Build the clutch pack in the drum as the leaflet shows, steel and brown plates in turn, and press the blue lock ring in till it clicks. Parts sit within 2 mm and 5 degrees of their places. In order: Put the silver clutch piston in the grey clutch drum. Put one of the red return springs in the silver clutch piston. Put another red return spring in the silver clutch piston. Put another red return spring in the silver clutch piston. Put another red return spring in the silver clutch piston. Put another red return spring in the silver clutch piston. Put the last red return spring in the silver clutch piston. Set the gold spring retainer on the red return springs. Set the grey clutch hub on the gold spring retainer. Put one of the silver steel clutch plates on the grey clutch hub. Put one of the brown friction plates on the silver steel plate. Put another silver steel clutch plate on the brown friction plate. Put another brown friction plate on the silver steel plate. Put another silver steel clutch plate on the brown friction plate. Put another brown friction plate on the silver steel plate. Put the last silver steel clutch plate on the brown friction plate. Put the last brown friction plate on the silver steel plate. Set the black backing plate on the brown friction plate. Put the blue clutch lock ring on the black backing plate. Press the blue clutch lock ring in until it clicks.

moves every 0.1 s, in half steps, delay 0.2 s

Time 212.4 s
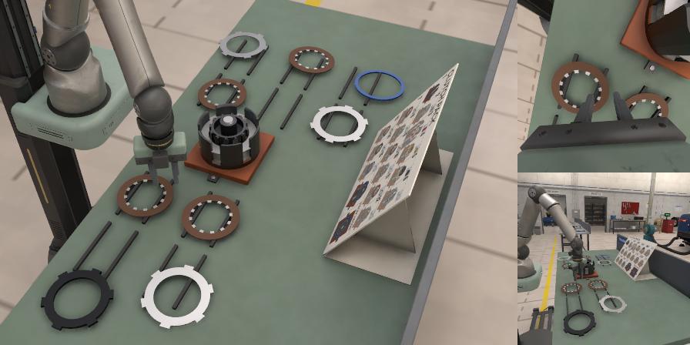C547 R443784505500600500599500511036e410657555

R500532500501500502500
R498538501
R500534500
R501524502
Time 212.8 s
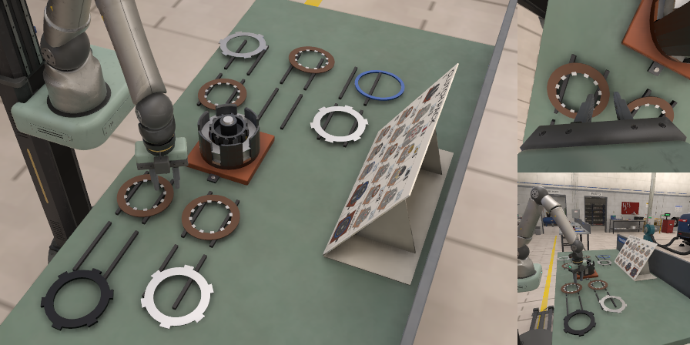C547 R443788505500600500599500511036e412659552

R500514500
R500508500
hold
R500502500500498500479
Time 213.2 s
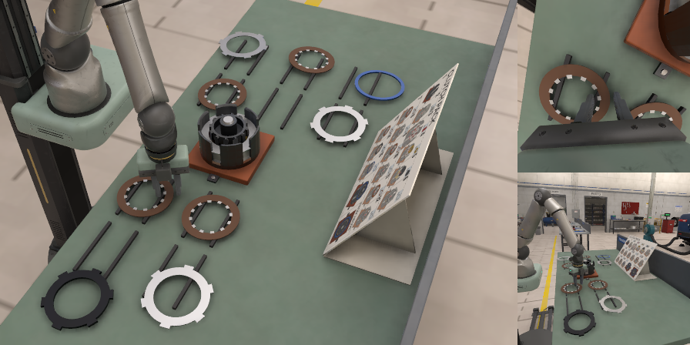C547 R443794505500600500599500511036e415661549

hold
hold
hold
hold
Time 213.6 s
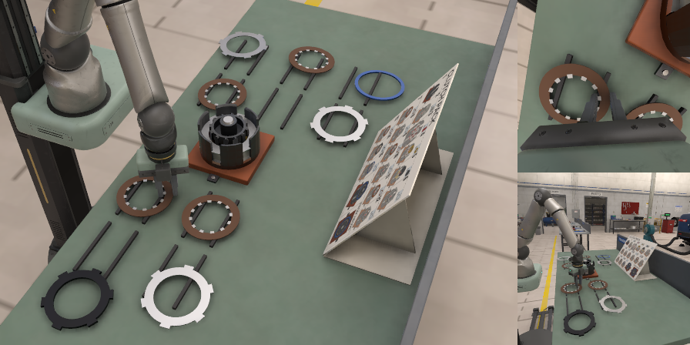C547 R443794505500600500599500512022e416661549

R503502500499502498492
hold
R500502500500500500500
R500502500
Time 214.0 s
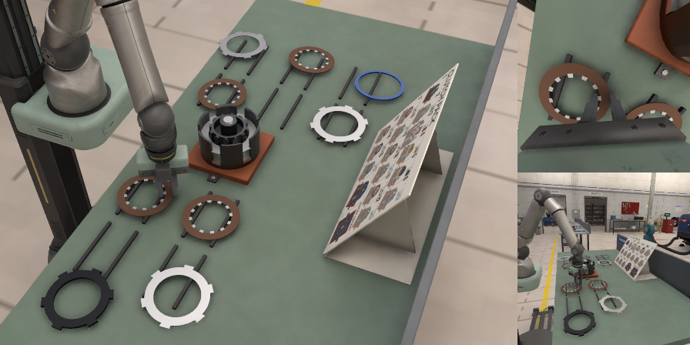C547 R443794505500600500599500512022e416661549

R500500500
R501490502
R505478503
R513468510
R522462518502500499500
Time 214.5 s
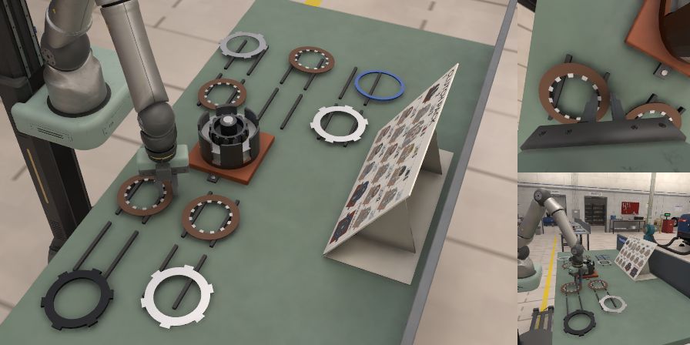C547 R443793505500600500599500512022e415661550

R535450528500500497500
R547442537500500497500
R555436540500500497500
R558434543500500497500
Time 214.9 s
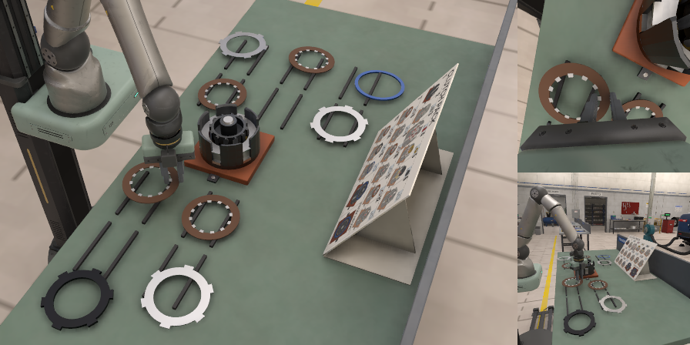C547 R448784509501600500599499512022e412657556

R562440548500500497500
R568450550502500496500
R572464555502500496500
R575474558499500496500
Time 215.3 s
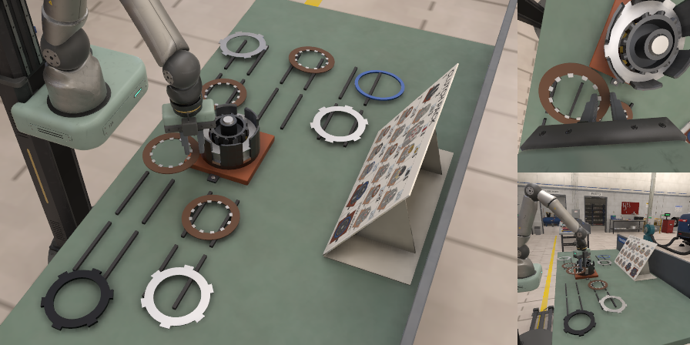C547 R461770519503600500599497512022e407654565

R579486560499500496500
R577492558
R567498551502500496500
R555502543
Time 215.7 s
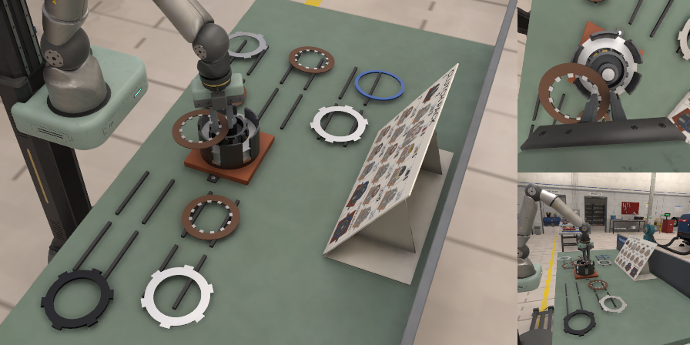C547 R478764531506600500599494511022e410654569

R536502525
R518502513
R507500505
hold
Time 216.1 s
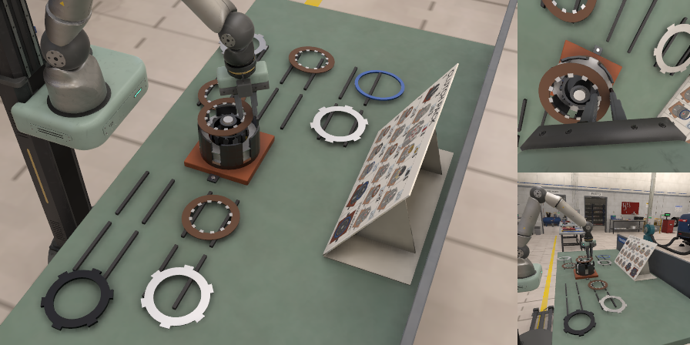C547 R490764540508600501599492511022e416656571

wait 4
R500500500
hold
hold
R500506500500498500500
R500514500500496500500
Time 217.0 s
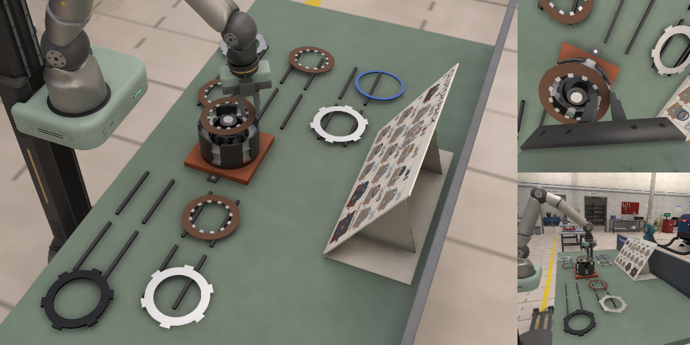C547 R491764541508600501599492511022e417656571

R497522500500494500500
R497524500499494498500
R500520500
R501516502
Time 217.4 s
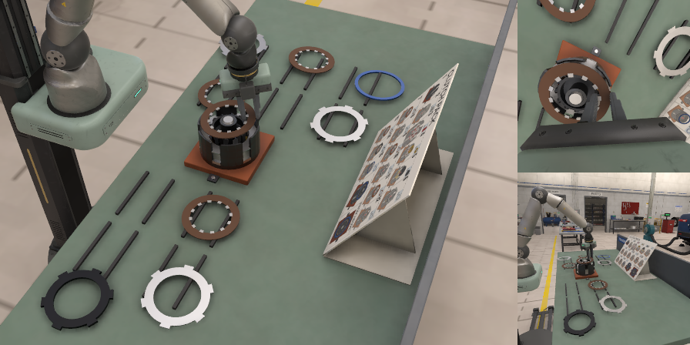C547 R491767541508600501599492514022e418657570

R500512500
R500506500
R503504500
hold
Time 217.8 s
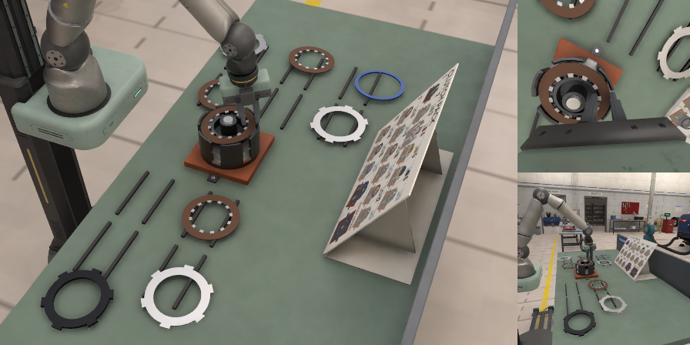C547 R491771541509600501598491516022e420658569

R503502500
R503502500500500500510
R503502500500500500509
hold
